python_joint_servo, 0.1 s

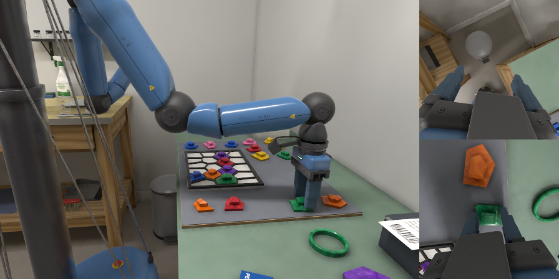R joints 28 25 75 0 -99 -14, 528 -452 37, 0 0 -100, -25 -97 0, 44. L joints 40 -5 137 0 -106 -3, 357 448 177, 33 28 -90, 61 -79 -2, 94. Torso joints 694. Base. Camera 75 -895 377, 38 87 -31, 92 -40 1
right.servo_j([0.488, 0.435, 1.302, 0.003, -1.734, -0.236])
right.gripper.move(0.044)
left.servo_j([0.697, -0.092, 2.395, -0.002, -1.852, -0.050])
left.gripper.move(0.094)
torso.move(0.694)
base.move(0.000, 0.000, 0.000)

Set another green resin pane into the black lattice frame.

right.servo_j([0.487, 0.434, 1.294, 0.003, -1.724, -0.236])
right.gripper.move(0.004)
